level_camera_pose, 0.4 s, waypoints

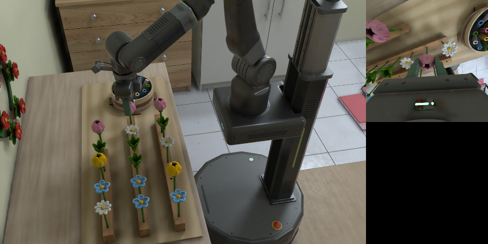R -172 848 950, 0 100 0, 9 0 100, 38. Base. Camera 1030, 0 69 72, 100 0 0
R457712487500600500509500600038 B500500500

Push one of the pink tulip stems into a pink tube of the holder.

R457712487500600500509500600028
